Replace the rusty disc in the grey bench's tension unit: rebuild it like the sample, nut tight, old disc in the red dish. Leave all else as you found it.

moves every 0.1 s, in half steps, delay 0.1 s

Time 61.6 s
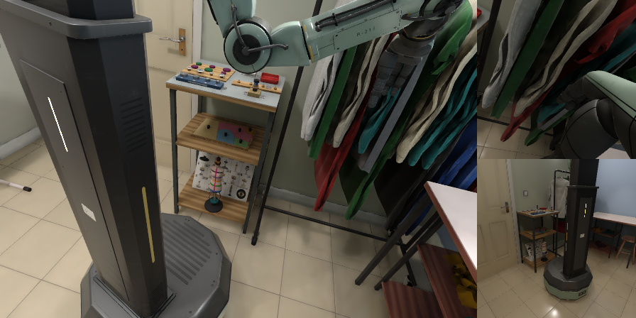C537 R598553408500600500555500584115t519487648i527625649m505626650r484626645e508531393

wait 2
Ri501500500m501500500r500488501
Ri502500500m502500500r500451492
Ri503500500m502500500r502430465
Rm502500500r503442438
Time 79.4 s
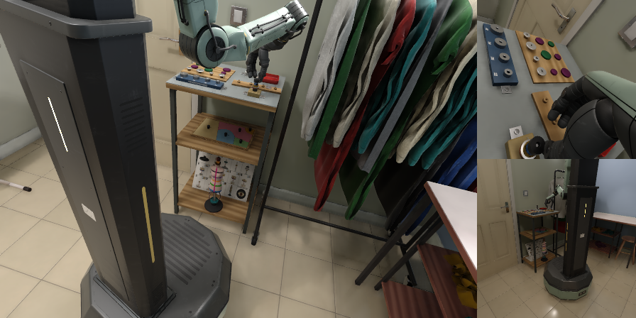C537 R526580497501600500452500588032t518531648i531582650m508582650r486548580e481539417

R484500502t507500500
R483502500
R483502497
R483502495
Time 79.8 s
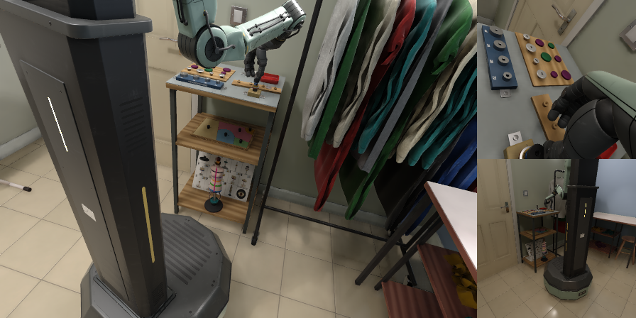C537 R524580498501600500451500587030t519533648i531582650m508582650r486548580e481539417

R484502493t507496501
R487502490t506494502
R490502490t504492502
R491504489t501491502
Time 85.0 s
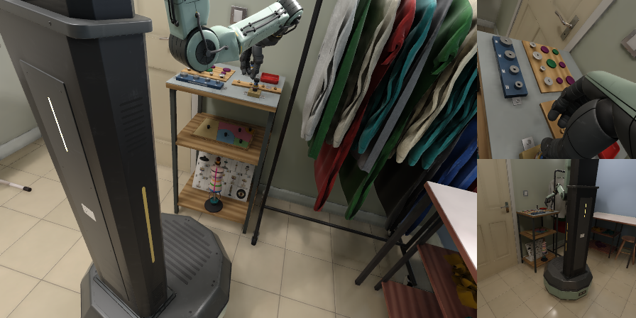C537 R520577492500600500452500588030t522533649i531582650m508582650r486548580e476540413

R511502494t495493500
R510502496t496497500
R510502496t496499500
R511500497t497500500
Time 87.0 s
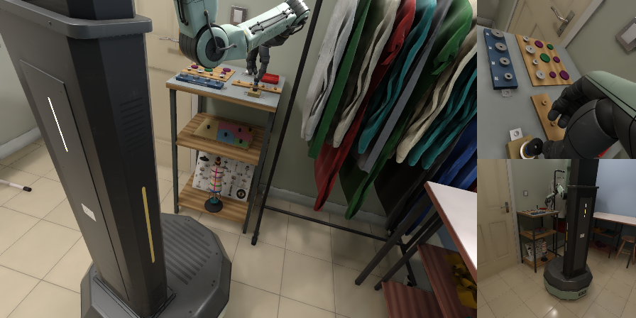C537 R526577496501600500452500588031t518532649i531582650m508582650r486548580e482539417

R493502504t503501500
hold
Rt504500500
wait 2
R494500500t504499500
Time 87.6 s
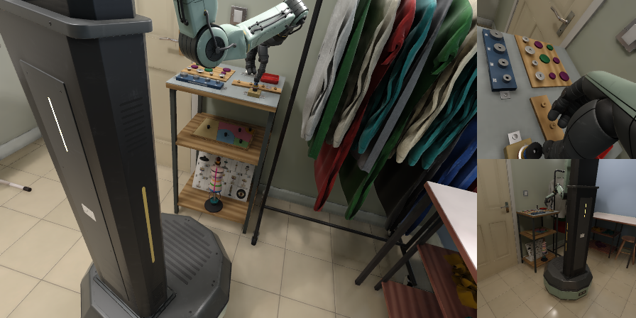C537 R525577497501600500452500588030t518532648i531582650m508582650r486548580e481539417

R490500502t505499500
R489502500
R489500497t505498501
R490500496
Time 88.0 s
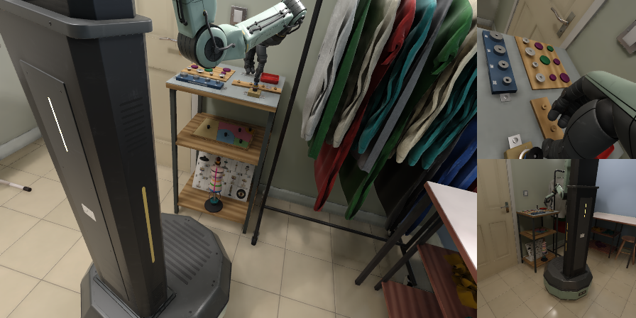C537 R524577497500600500452500588029t521534648i531582650m508582650r486548580e481539417

R490500496t501496501
R490502496t499496501
R491502494t499496501
R493502493t498496501
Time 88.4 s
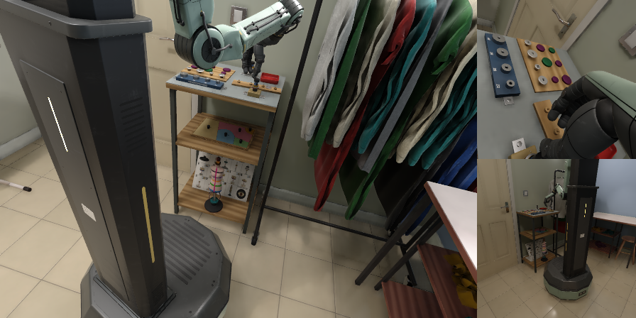C537 R521577496500600500452500588030t523532649i531582650m508582650r486548580e479540416

R494502492t498496501
R496502490
R498500490t498495500
R500500489t498494500
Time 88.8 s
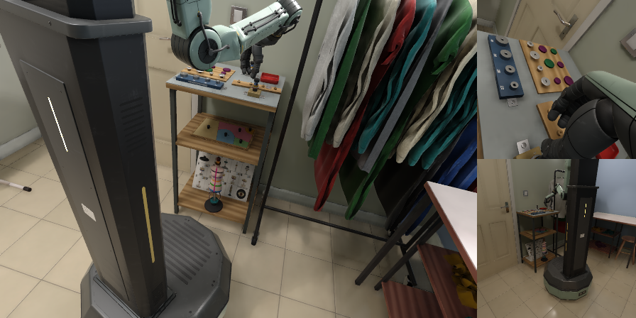C537 R520577495500600500452500588029t521534649i531582650m508582650r486548580e477540415

R503500489t498493501
R504494493t497492501
R507490496
R518490490t495494500
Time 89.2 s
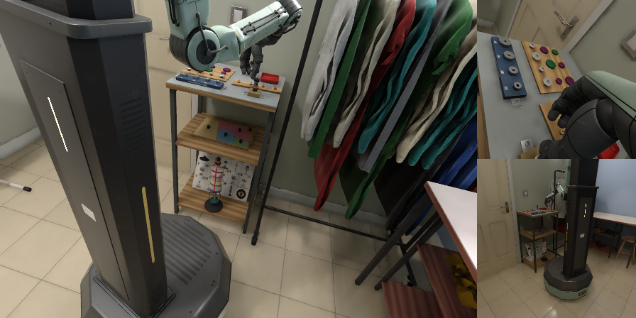C537 R520576493500600500452500588033t522529649i531582650m508582650r486548580e477540414

R529490481t495497500
R531492477t496501500
R528496477t501504500
R515498487t502505500
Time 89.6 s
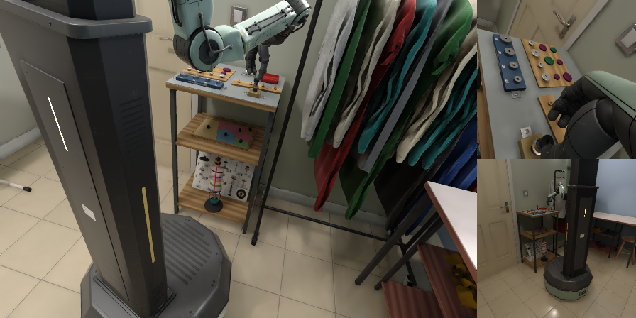C537 R525574489500600500452500588037t517526649i531582650m508582650r486548580e479540414

hold
R500500500
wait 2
Rt500496501i499506502m500496497
Rt500483502i497521503m499481484
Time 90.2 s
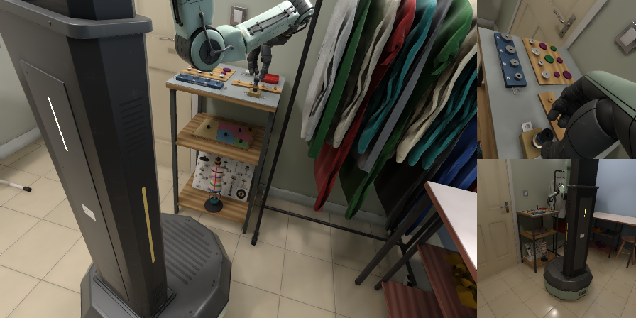C537 R527574487500600500452500588033t519530649i531582650m508582650r486548580e480540414

Rt500468501i492533501m499472463
Rt500466498i493532497m500479452
Rt501474496i493521495m501492461
Ri496509497m501498482
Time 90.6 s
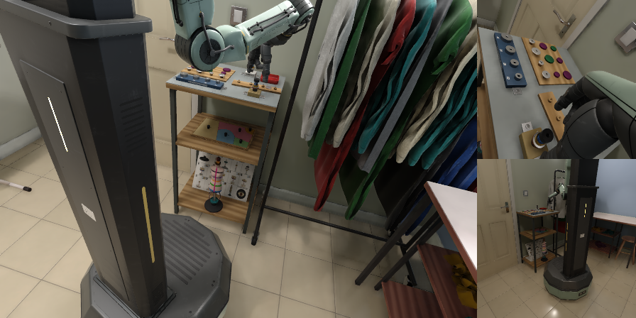C537 R527574487500600500452500588066t519500651i524616652m507553611r486548580e480540414

Ri497506498m500499493
Rm500500497
R500500500500504500500t499501501i499497501
R500502500500520500500t500505501i500493501
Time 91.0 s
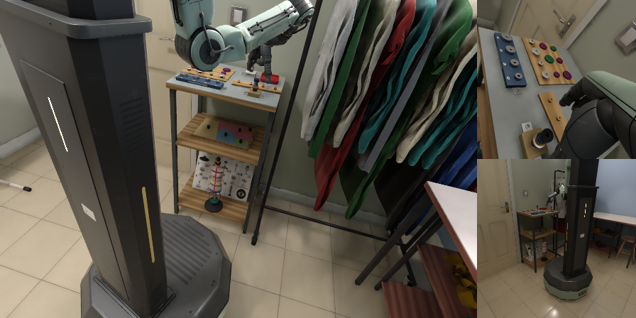C537 R527574487500600500452500588082t520487647i520624649m508552591r486548580e480540414

R500502500500540500500t500508501i500491501
R500502500500558500500t500510501i500491500
R497502500500572500500t500510500i500491500
R499502499501574499500t500511500i500490500
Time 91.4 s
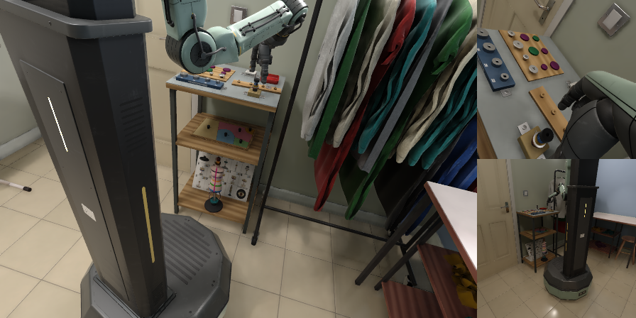C537 R527575488500600500478500598069t520495649i520613650m508552590r486548580e473541409

R500502500501572499500t500511500i500490497
R500504500501568499500t500509498i500489491
R500504500501562499500t500510493i501490486
R500502500499560499500t501511485i502491484
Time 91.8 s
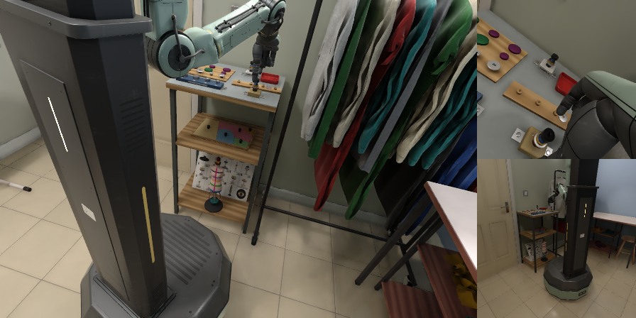C537 R527575487499600500533500594047t520509648i520598646m508552590r486548580e462542401

R500500500499560499500t502510482i502492489
R500502500501558499500t502507487i502491495
R500504500501558499500t501507494i501497499
R499502501500558500500t500509498i501496500
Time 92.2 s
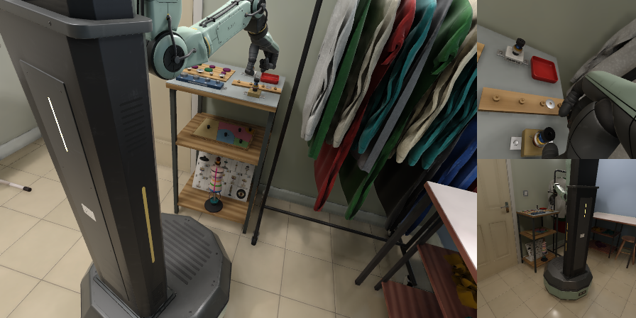C537 R527576487500600500571500570028t522523630i522586630m508552590r486548580e459542397

R499502501500558500500t499500501m500500499
R501502501499554499500t500495500i500499500
R500504500497548500500t500498500i500498500
R500506500500530500500t500504499
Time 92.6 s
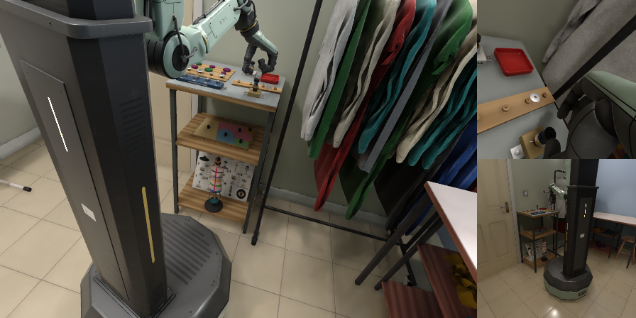C537 R527576487500600500594500533023t522526629i523583630m508552589r486548580e461542399

R500510500t500505500i500499500m500500501
R501514499t500505500
R501518499t500504499i500495499m500500499r500500499
R500518500t500499500i500500501m501500500r500501500
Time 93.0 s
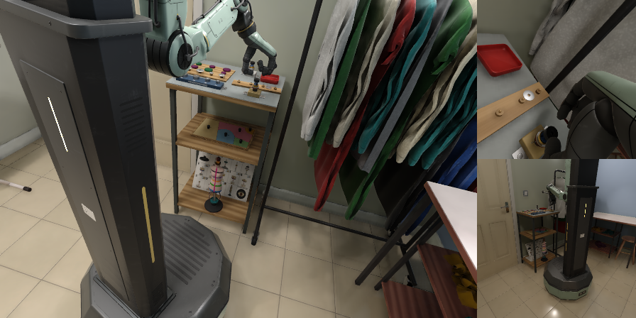C537 R527578487500600500598500520018t522529629i523581630m508552590r486548580e462542401

R500516500t500499500i500500501m501500500
R501516499t500500501i500502501m500500501r500500501
R501514499i500501500
Rt500501500
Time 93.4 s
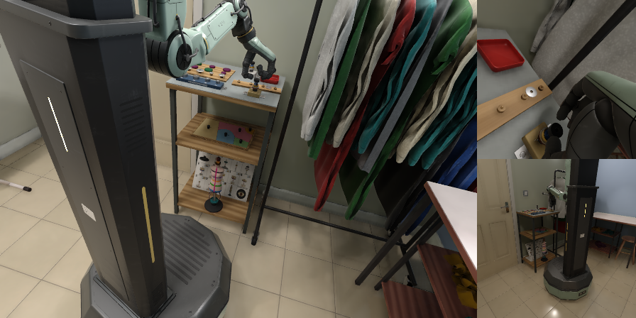C537 R527582487500600500598500520017t522530629i523580631m508552589r486549580e462542400

R500502500
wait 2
Rt500501500i500498500
Rt500505500i500495500
Ri500495500
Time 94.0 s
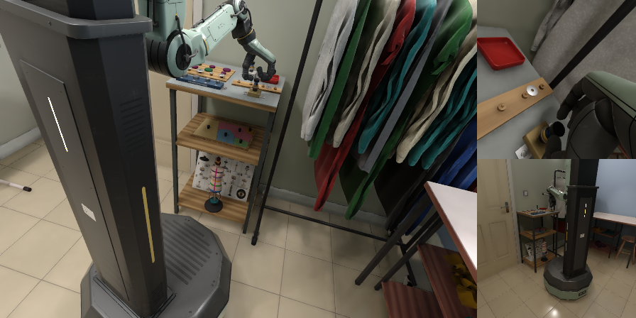C537 R527583487500600500598500520016t522531629i523581631m508552590r486548580e462542400

Ri501495500
Rt500502500i501495500
Rt500497500i501495500
Rt500499499i500499499
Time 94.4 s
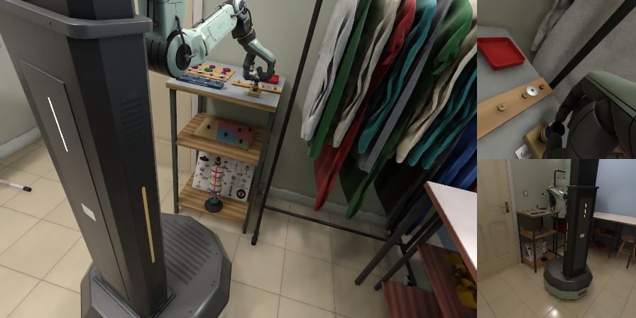C537 R527583487500600500598500520009t522536629i524575631m508552590r486548580e462542400

Rt500503498i500497498m500500498r500500498
Rt501507497i501494496m500499496r500500496
Rt501508497i501492496
Rt501508498i502491497m500500496r500500496
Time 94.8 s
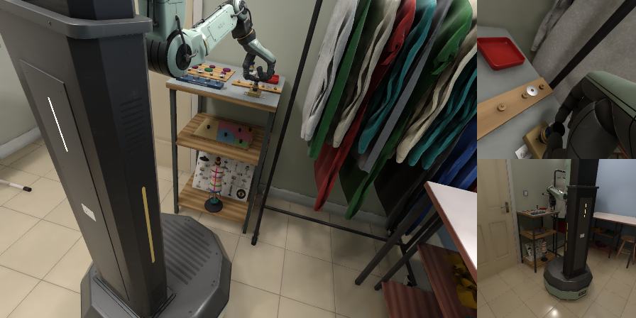C537 R527583487500600500598500520007t522536628i524573630m508552588r486548578e462542400

Rm500500496r500500497
Rm500500496r500500497
Rm500500496r500501497
hold
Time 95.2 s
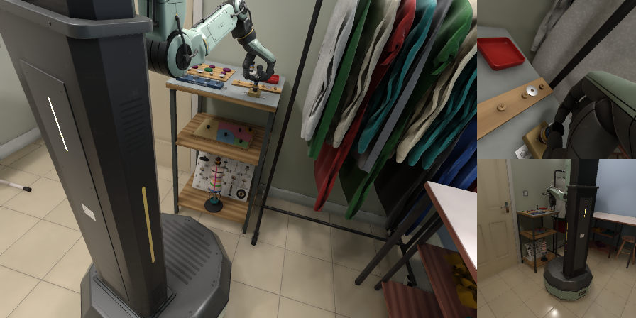C537 R527583487500600500598500520006t522537628i525572631m508552583r487548574e462542400

R500500500499498501500t501508497m500500496r500501497
R500500500499478501500
R501500501500454500500m500501497r500501497
R500500500501444499500
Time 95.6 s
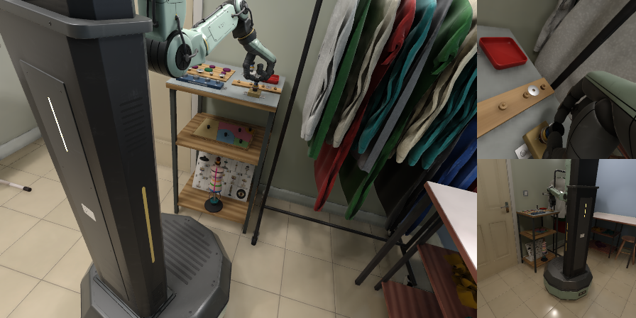C537 R527583487500600500596501527006t522537628i525572631m508552578r486550570e461542399

R500500500501444499500
R501500501500444500500m500501499r500501499
R501500501500444500500
R500500500501446501500
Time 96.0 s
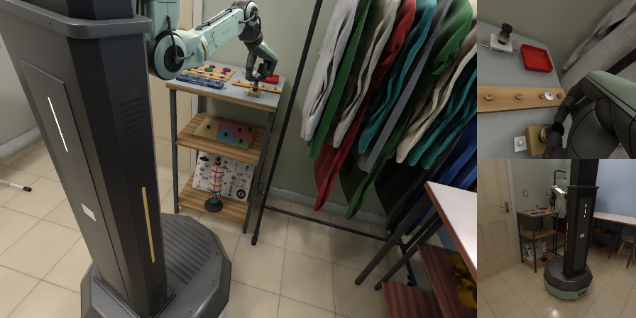C537 R527583487500600499576500565007t522537628i525572631m508553576r486551568e459542396

R500500500501446501500
R500500500500446500500
R499500501500442500500
R499502501500438500500
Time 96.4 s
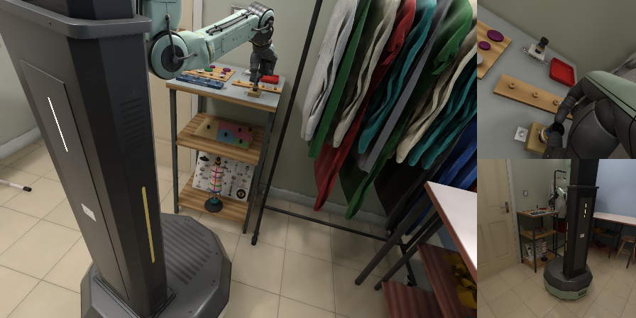C537 R527583488500600500543500590007t522537628i525572631m508554576r486551567e460542398

R500500500500438500500
R500500500500438500500
R499500501500438500500
R500496500499456501500
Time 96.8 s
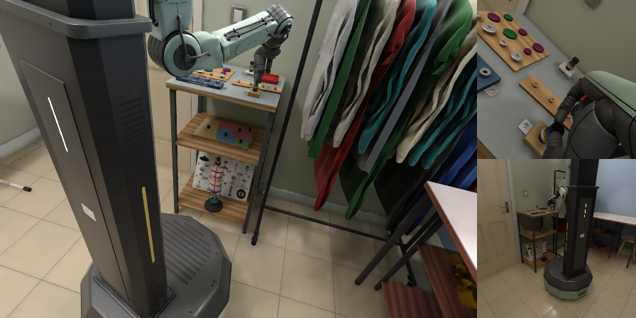C537 R527583488501600500496500600007t522537628i525572631m508554576r486551567e467542405

R501496501499482501500
R500496500
hold
hold
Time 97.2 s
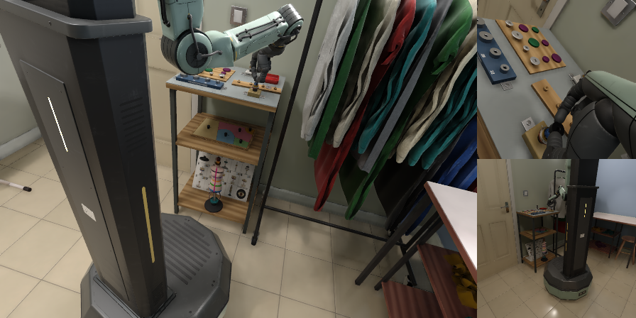C537 R527582488500600500476500597007t523537629i525572631m508554576r486551567e472541408

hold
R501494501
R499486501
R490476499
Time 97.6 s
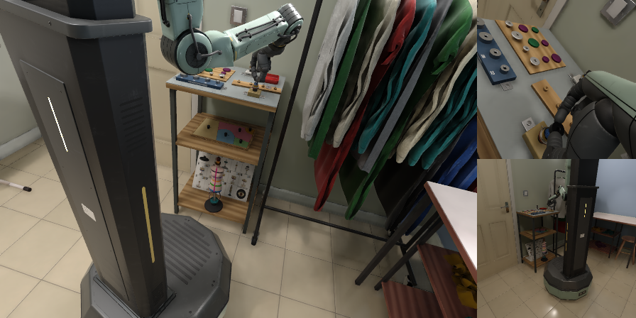C537 R527582488500600500476500597007t523537629i525572631m508554576r486551567e472541409

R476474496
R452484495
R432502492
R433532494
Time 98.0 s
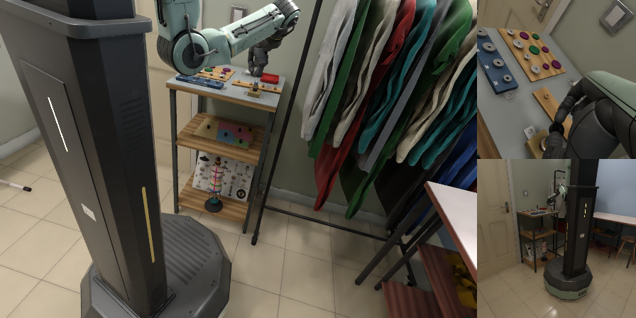C537 R521577487500600500476500597007t523537629i525572631m508554576r486551567e469542406

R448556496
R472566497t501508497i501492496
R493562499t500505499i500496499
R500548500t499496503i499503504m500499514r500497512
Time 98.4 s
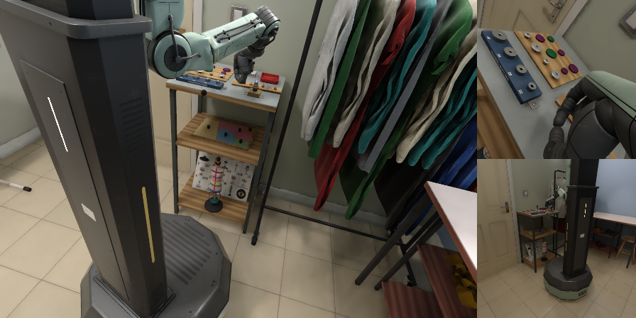C537 R510588486500600499476501597000t523544626i526564627m508554576r486551567e461542399

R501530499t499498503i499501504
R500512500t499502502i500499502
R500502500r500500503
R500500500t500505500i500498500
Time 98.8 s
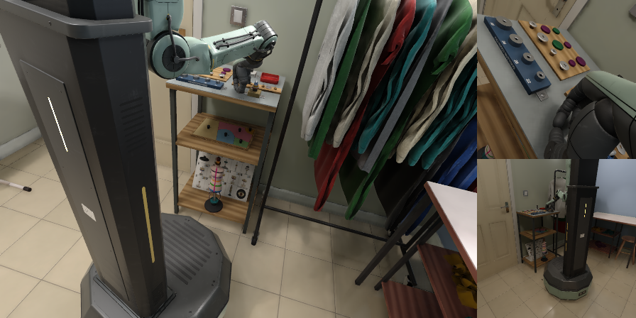C537 R510595486500600500476500597000t522544628i525564631m508552589r486548579e460542399

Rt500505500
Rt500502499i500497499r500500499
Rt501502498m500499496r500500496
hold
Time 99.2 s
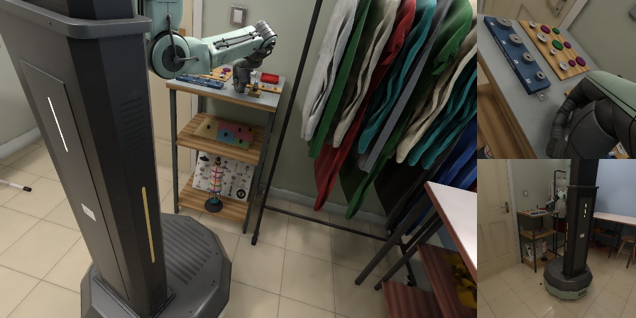C537 R510595486500600500476500597000t522548629i525563631m508553589r487548580e460542399

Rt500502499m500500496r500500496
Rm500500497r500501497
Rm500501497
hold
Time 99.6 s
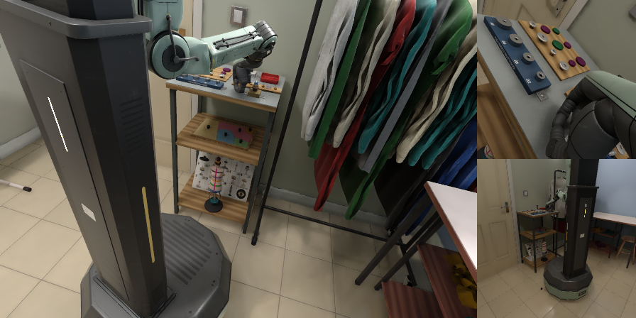C537 R510595486500600500476500597000t522547628i525562631m508552585r487549574e460542399

hold
R500492500t500501499i500499499
R500482500t500496500i499505500m500500502r500500502
R500466500t500488500i498515500m500499504r500499504
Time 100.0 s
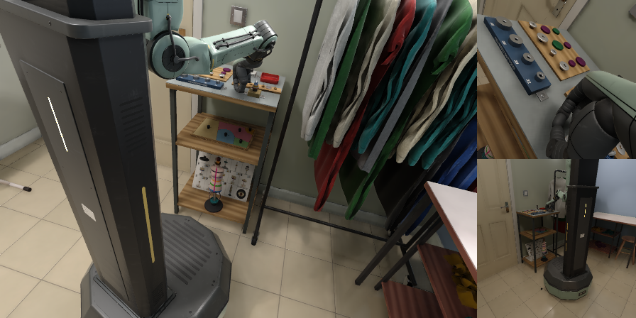C537 R510594486500600500476500597000t522547628i525562631m508553583r487549574e460542399

R500452500t501485501i498518500m500499505r500499506
R503436500500502500500t500488501m500499504
R506430500499504501500t500494500i499506500m500500503
R514442500499514501500
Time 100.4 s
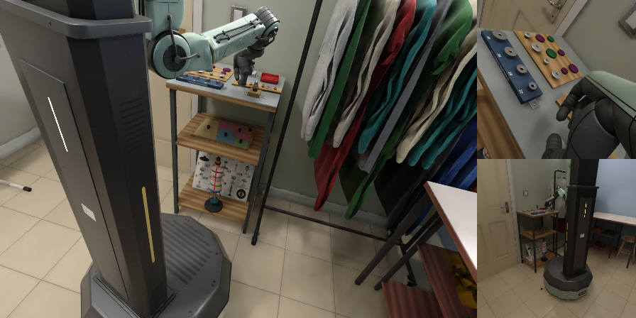C537 R510584486501600500477500597014t522533629i523580631m508552588r487548579e461542399

R525460500500526500500
R530480498500530500500
R530494498500532500500
R531498500500534500500
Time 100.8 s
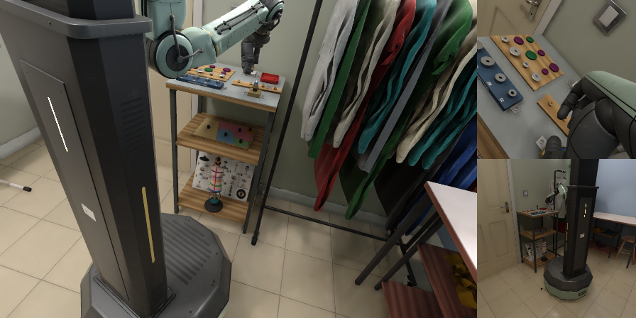C537 R515574486500600500493500600017t522531629i523582631m508552589r487548580e462542400

R531500500500532500500
R531500500501532499500
R530500498501530499500
R523500500500522500500
